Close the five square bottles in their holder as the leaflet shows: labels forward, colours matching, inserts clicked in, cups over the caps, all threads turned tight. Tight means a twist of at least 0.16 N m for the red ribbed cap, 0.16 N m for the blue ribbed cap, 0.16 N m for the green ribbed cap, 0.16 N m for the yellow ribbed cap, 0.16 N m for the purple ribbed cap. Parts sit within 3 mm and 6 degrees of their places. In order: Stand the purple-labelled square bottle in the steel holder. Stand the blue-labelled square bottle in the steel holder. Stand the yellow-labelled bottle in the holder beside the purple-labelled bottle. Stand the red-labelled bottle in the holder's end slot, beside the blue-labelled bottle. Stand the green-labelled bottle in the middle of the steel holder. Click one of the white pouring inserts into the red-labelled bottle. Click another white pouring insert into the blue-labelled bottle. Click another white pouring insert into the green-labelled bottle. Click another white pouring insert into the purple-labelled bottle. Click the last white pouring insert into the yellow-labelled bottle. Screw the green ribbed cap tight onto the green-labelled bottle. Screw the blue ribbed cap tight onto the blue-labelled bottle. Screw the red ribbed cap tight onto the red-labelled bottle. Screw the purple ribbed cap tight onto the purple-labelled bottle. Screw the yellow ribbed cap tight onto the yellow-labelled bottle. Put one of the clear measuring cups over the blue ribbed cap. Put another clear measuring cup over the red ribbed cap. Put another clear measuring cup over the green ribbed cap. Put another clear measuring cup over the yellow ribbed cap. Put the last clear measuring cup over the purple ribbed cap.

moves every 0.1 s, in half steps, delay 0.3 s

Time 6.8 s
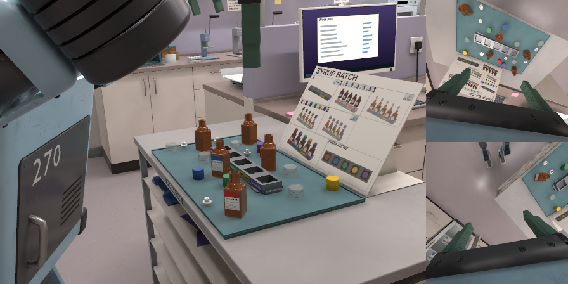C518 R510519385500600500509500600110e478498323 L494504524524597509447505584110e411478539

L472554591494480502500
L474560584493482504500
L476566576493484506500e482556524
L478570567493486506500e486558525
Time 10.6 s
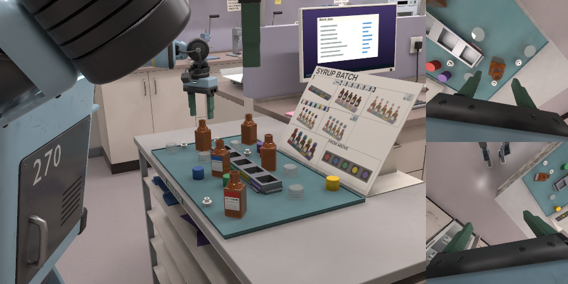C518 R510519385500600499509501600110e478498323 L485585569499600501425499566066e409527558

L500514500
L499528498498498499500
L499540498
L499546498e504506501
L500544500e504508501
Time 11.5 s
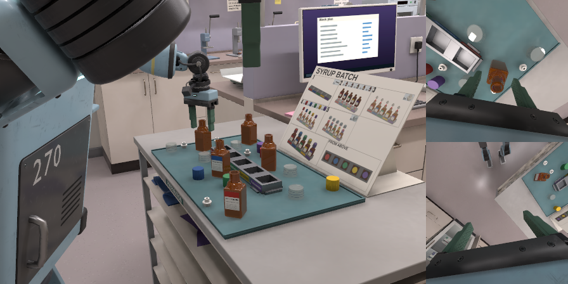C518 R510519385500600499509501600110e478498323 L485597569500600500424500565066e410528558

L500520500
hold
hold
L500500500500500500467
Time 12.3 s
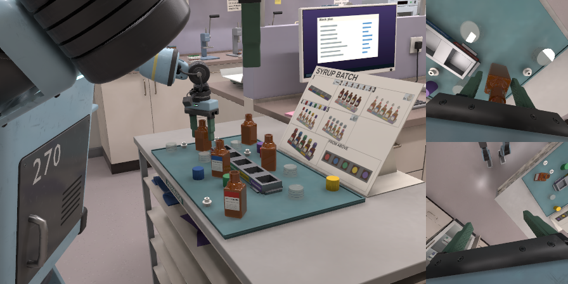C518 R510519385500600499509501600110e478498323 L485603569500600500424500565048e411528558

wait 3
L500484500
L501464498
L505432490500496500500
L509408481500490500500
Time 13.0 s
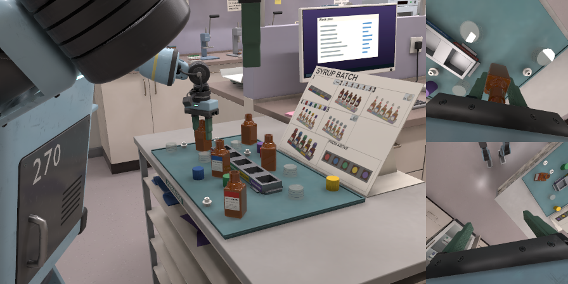C518 R510519385500600499509501600110e478498323 L485603569500600500424500565042e411528558

L519402459500480500500
L532410437500472500500e530506502
L545430416500466500500e549512503
L552452404500460500500
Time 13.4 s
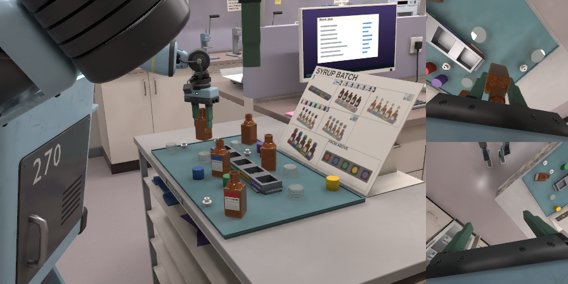C518 R510518385500600499509501600110e478498323 L487587566500600500421500561042e410527558

L556472397498460501500
L555486393498460501500
L555492393498460501500
L555498395500460500500
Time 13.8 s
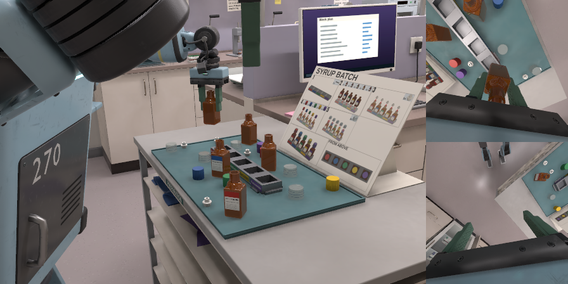C518 R510518385500600499509501600110e478497323 L496574548500600501407500538042e422529558

L555500395500458500500
L555500393500458500500
L555500393498460501500
L555504395498460499500
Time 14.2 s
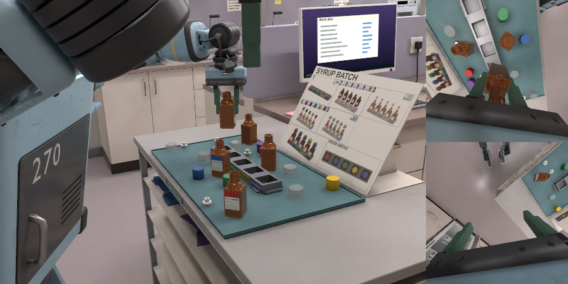C518 R510519385500600499509501600110e478497323 L508573525500600500400500509042e441530555

L554520397499462498500
L550540405500464500500
L537564427500472500500e557520461
L524580452500482500500e534522474
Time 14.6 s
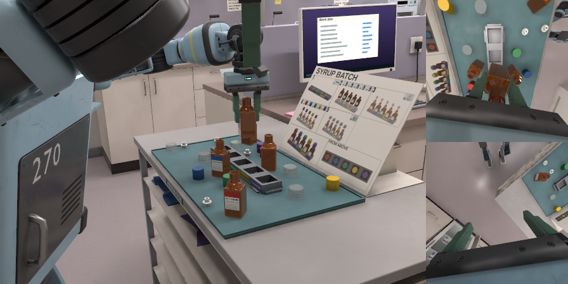C518 R510519385500600499509501600110e478497323 L520574503500600500402500479042e461533546

L512570478499492498500
L505544495
L498522501
L498506501500500500500
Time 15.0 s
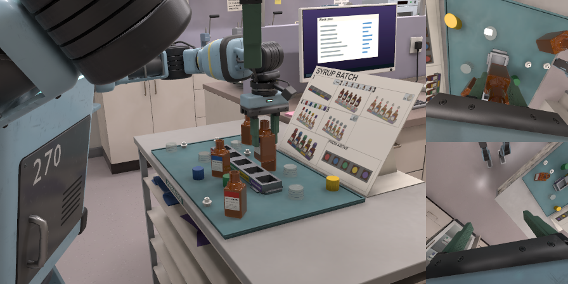C518 R510519385500600499509501600110e478498323 L528588488499600500408499462042e470537539

hold
hold
hold
L498510501
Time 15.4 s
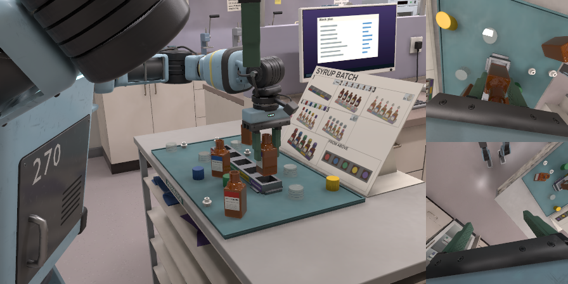C518 R510519385500600499509501600110e478498323 L528592488500600500408500462042e470538539

L496522499
L496530499
L500530500
L500528500
L500524500
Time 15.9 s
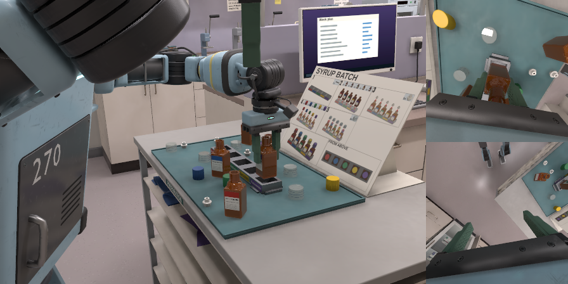C518 R510519385500600499509501600110e478498323 L527596488500600500408500462042e469540540

L500512500
L500504500
hold
hold
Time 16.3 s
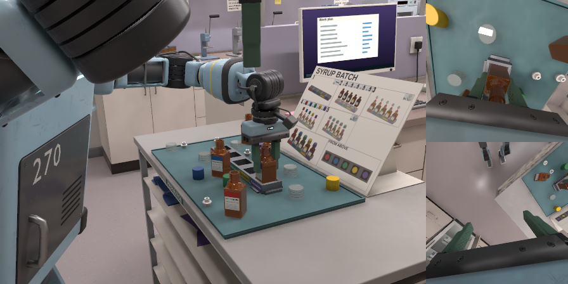C518 R510518385500600499509501600110e478498323 L527601488500600500408500462042e469542539

L500500500
hold
hold
hold
L500498500
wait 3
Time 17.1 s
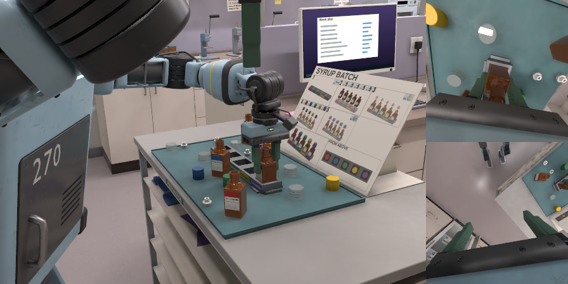C518 R510519385500600499509501600110e478498323 L527601488500600500408500462042e469542539

L500500500500500500510
hold
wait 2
L500498500500500500514
L500482500
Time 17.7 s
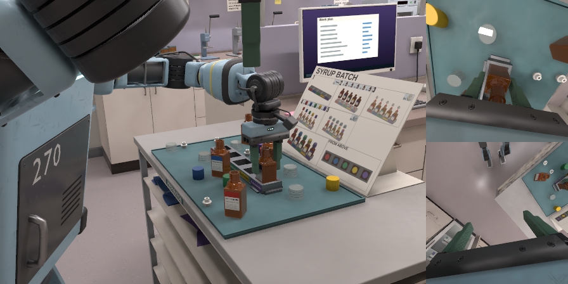C518 R510518385500600499509501600110e478498323 L527601488500600500408500462052e469542539

L498460501
L496424501500506500500
L488400510500518500500
L463404531500546500500
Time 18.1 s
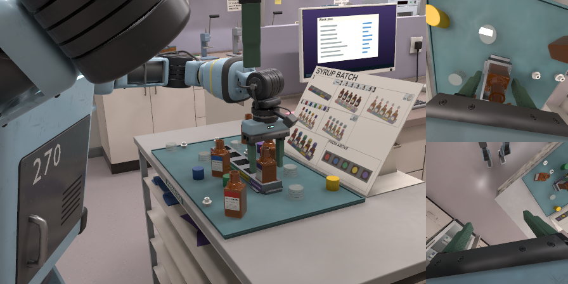C518 R510519385500600499509501600110e478498323 L527597488500600500408500462066e469540540

L433428557501570502500
L413462575500582500500
L407490581500584500500
L408510578501576502500
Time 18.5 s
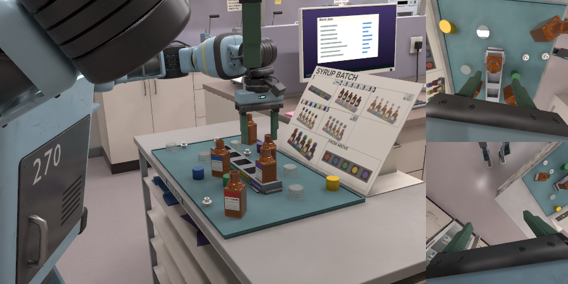C518 R510519385500600500509500600110e478498323 L519578494500600500400500492066e462534545

L422522568501562502500
L453534540501534502500
L483538513501512502500
L498526501
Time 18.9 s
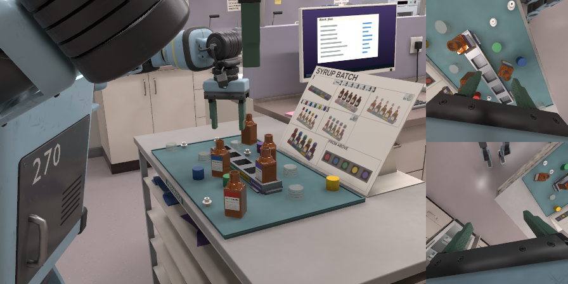C518 R510519385500600500509500600110e478498323 L501579511500600500411500545066e438531556

hold
hold
hold
hold
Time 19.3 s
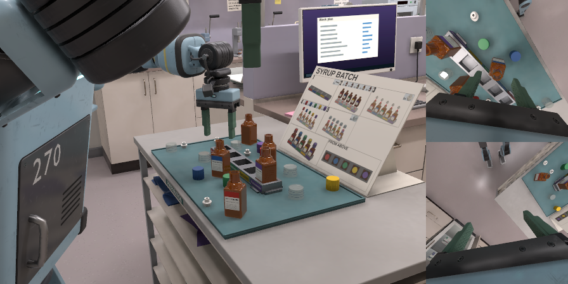C518 R510519385500600499509501600110e478498323 L499584512499600500414500550066e435531556

hold
L500514500
L501530502
L499544502499498498500
L498550501
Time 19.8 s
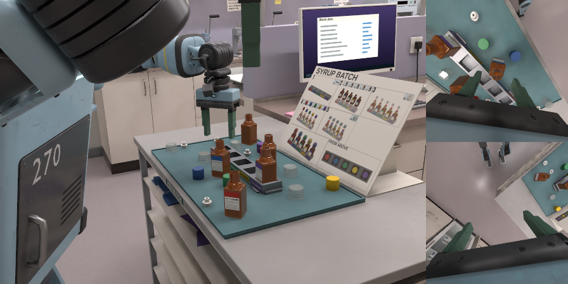C518 R510519385500600499509501600110e478498323 L499584512500600500413500550066e435531556

L500546500
L500540500
L500534500
L500532500
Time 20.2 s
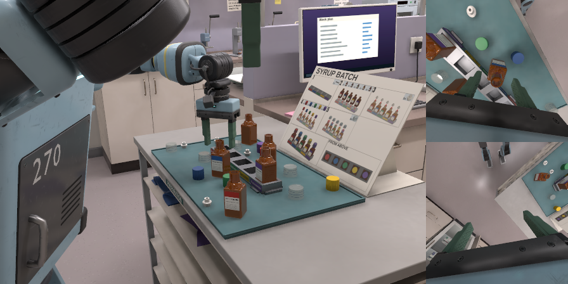C518 R510519385500600499509501600110e478498323 L498594512500600500413500549066e435532556

L500526500
L500520500
L500510500
hold
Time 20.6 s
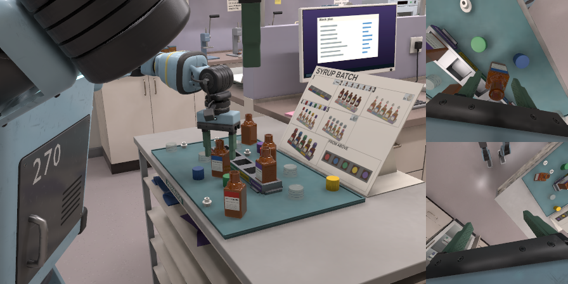C518 R510519385500600499509501600110e478498323 L498601512500600500413500549066e436534556

hold
L500500500500500500467
hold
hold
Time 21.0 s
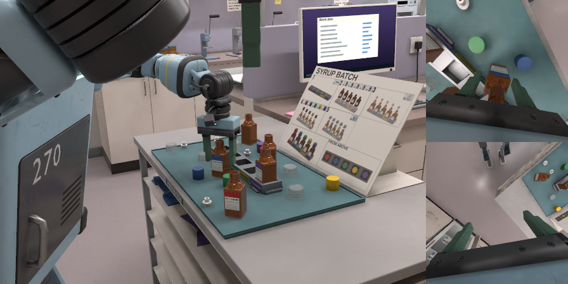C518 R510519385500600499509501600110e478498323 L498603512500600500413500549066e436534556

hold
hold
hold
hold
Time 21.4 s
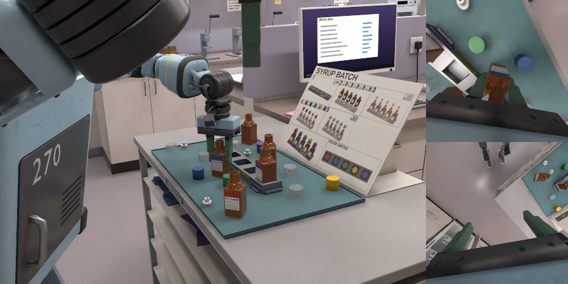C518 R510519385500600499509501600110e478498323 L498603512500600500413500549042e436534556

hold
L500482500
L500458500500502500500
L500420500500506500500
L502400508500516500500
L516426541500540500500
L531468580502562501500
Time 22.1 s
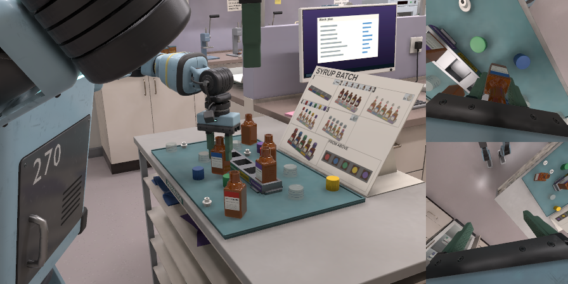C518 R510519385500600499509501600110e478498323 L498597512500600500414500550042e435532556

L539502601502570501500
L539522601500572500500
L527534573499554498500
L512540534502526499500
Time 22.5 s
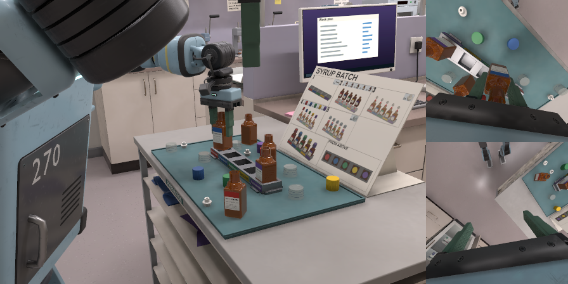C518 R510519385500600499509500600110e478498323 L503584524500600500435500576042e433531557

L505530509502508499500
hold
hold
hold
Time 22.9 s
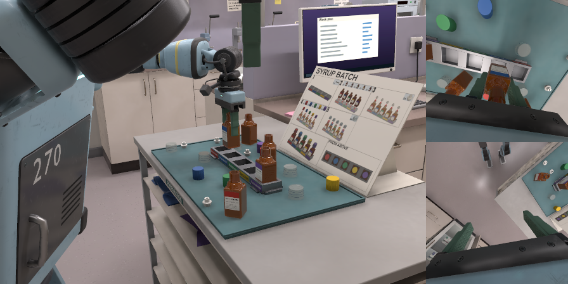C518 R510518385500600499509501600110e478498323 L507592536499600500462500592042e433532557

hold
L498510501
L498522501
L500530500
L500532500
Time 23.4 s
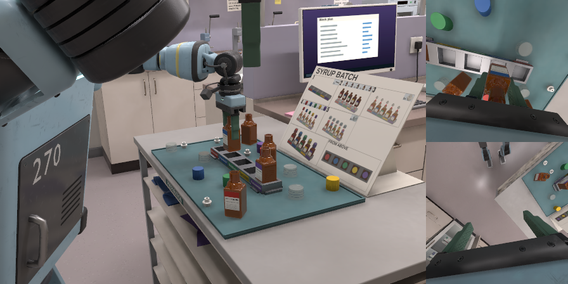C518 R510518385500600499509501600110e478498323 L508593536500600500462500593042e433532557

L500528500
L500522500
L500512500
L500504500
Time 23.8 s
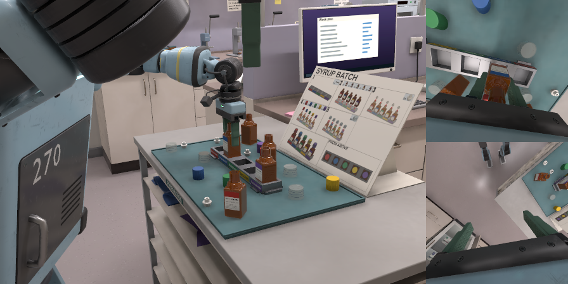C518 R510519385500600499509501600110e478498323 L507599537500600500462500593042e434533557

hold
hold
L500498500
hold
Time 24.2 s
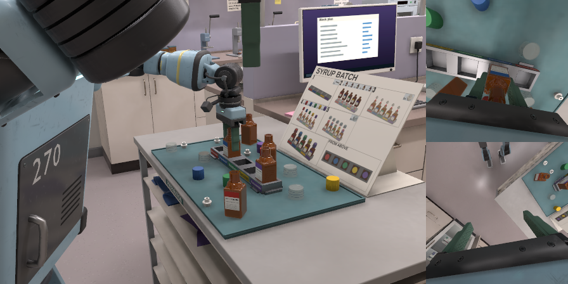C518 R510519385500600499509501600110e478498323 L507602537500600499462500593042e434533557

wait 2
L500500500500500500510
L500502500
hold
L500502500502500499500
L500496500502500499514
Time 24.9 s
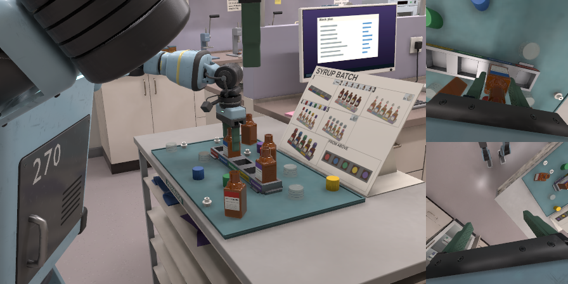C518 R510518385500600499509501600110e478498323 L507602537500600500462500593052e434533557

L499480498
L501456498500496500500
L503426497500486500500
L514408492498468501500
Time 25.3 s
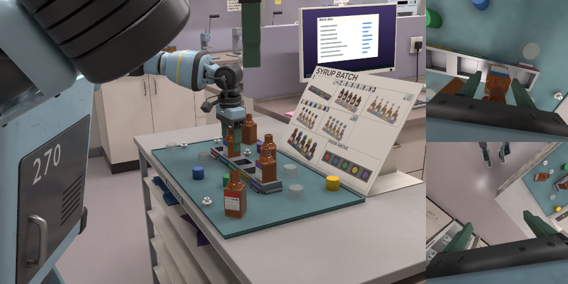C518 R510519385500600499509501600110e478498323 L508600536500600500462500593066e434533557

L537408477498438501500
L561428460500416500500
L583460447500408500500
L590490443500412500500
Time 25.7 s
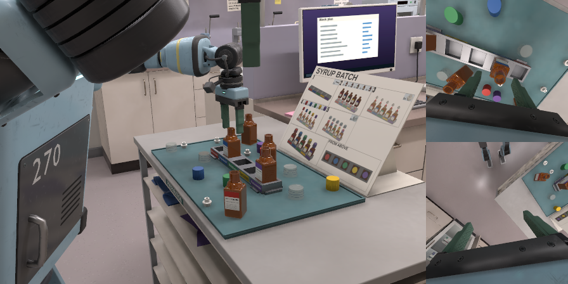C518 R510518385500600499509501600110e478498323 L511582534500600500440500580066e437532556

L584514445500426500500e591516455
L565528457500446500500e568512462
L535534477499472498500e532510480
L509534495
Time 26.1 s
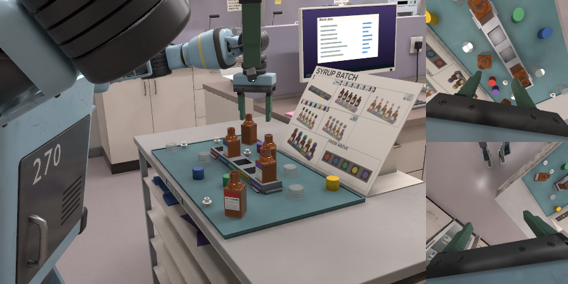C518 R510519385500600499509501600110e478498323 L529578523500600500404500529066e457536548

hold
L499504502
L500500500500500500500
hold
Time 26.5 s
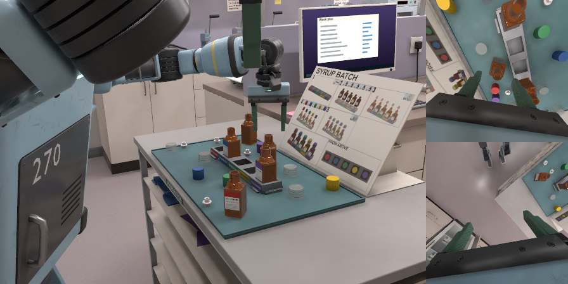C518 R510519385500600499509501600110e478498323 L533584520500600500401500517066e461538546

hold
hold
L500514500
L500530500
L500544500
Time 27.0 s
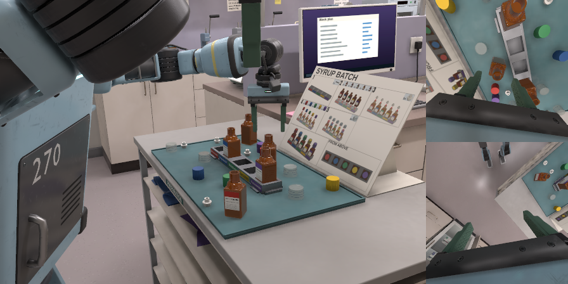C518 R510519385500600499509501600110e478498323 L534584520500600500401500517066e461538546

L500550500
L499546498
L500540500
L500534500
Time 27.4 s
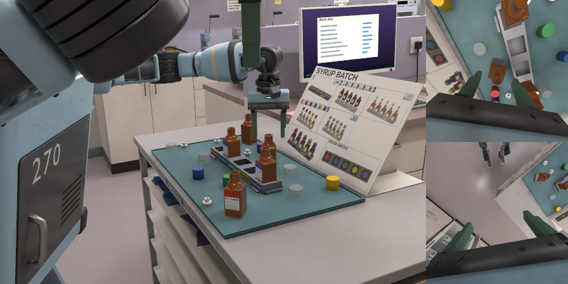C518 R510519385500600499509501600110e478498323 L534591520500600500401500517066e461540546

L500532500
L500526500
L500520500
L500510500
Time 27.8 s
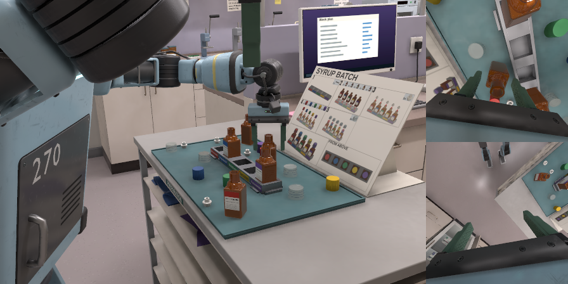C518 R510519385500600499509501600110e478497323 L533600520500600500401500517066e460543545

hold
hold
L500500500500500500467
hold
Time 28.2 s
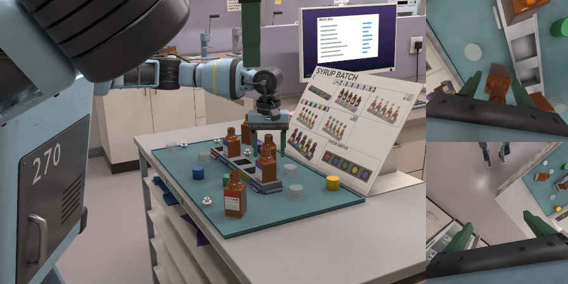C518 R510519385500600499509501600110e478497323 L533603520500600500401500517066e460544545

hold
hold
hold
hold
hold
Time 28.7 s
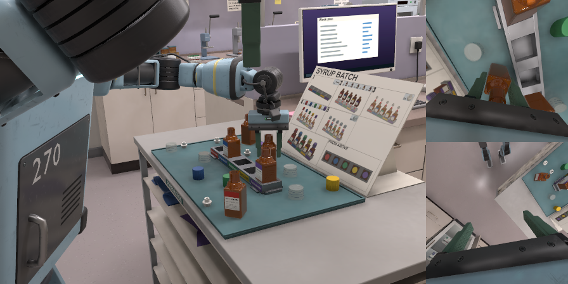C518 R510519385500600499509501600110e478498323 L533603520500600500401500517042e460544545

hold
L500482500
L500462500500496500500
L499436498500468500500
L496422495500436500500
L493422491500416500500
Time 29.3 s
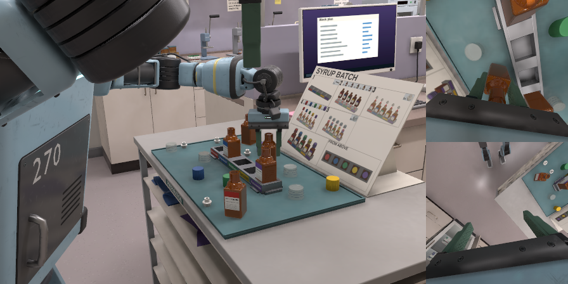C518 R510519385500600499509501600110e478498323 L534600520500600500401500516042e460542545

L490434488500406500500
L484444482498402501500
L478452473498402501500e497482505
L471468465500404500500
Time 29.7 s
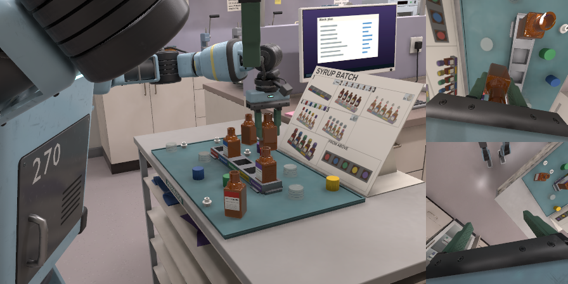C518 R510518385500600499509501600110e478497323 L532584518500600500408500460042e460539546

L468486459500406500500
L468506459498404501500
L468526461499402502500
L475548470499404502500
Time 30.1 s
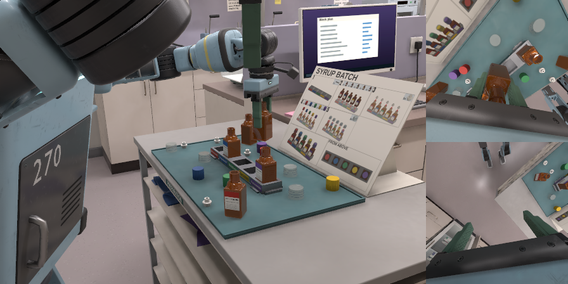C518 R510518385500600499509501600110e478498323 L527577511501600500457501410042e459537547

L484560480500412500500
L491556490500440500500
L497544497500472500500
L499526498500490500500
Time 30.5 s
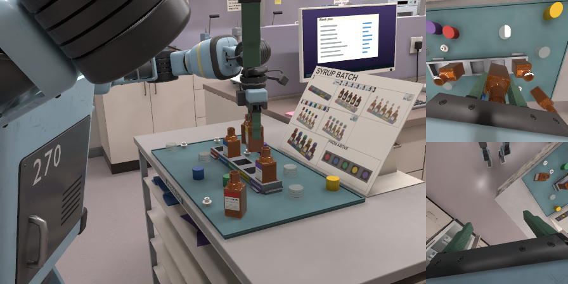C518 R510519385500600499509501600110e478498323 L521586505500600500525500403042e457540548

hold
hold
hold
hold
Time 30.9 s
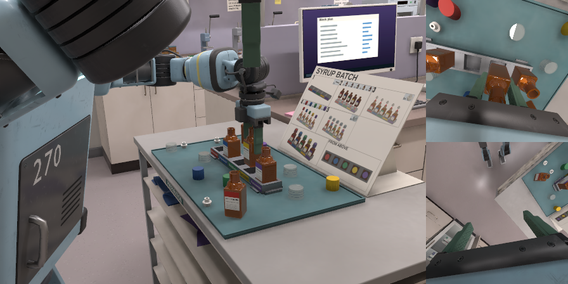C518 R510518385500600499509501600110e478498323 L521593504500600500538500407042e457541548

L500510500
L498522501
L498530501
L500530500
L500528500
L500524500
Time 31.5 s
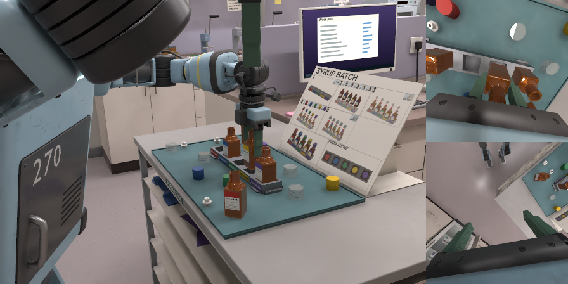C518 R510519385500600499509501600110e478498323 L521596504500600500538500407042e457542548

hold
L500504500
hold
hold
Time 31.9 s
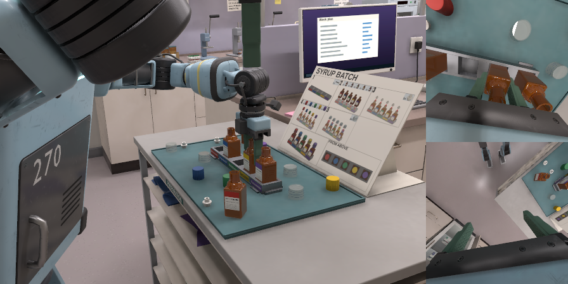C518 R510519385500600499509501600110e478498323 L521602504500600500538500407042e457544547

L500498500
hold
hold
hold
L500500500500500500510
